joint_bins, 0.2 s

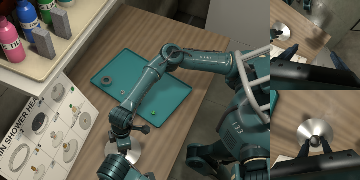R joints 103 -3 -99 63 -74 88 -134, 499 68 53, 1 0 -100, -31 95 0, 37. L joints 144 43 -126 74 -56 104 -157, 471 332 261, 0 0 -100, 0 100 0, 110. Torso joints 244. Base. Camera 382 638 1221, 7 -58 -81, -99 -10 -1

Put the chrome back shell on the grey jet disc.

128 127 126 127 129 126 150 3 128 128 128 128 128 128 128 255 128 128 128 128
